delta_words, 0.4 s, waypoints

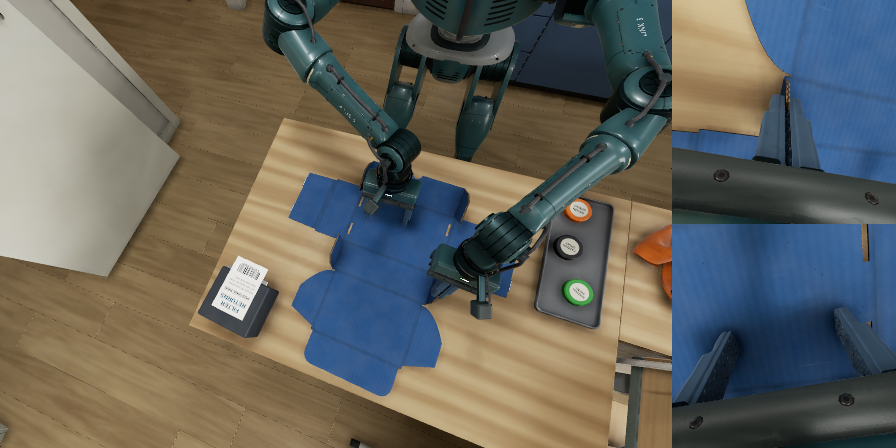R 42 707 257, -8 97 -21, -94 0 34, 82. L 136 663 73, -28 92 -26, -91 -17 37, 2. Base. Camera 1583, -10 94 32, 99 11 0

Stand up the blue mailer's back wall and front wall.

R left 5 down 13 away 2 tipaway 1 open 1 L right 15 up 11 away 27 tipnear 1 cw 7 tipleft 4 close 1
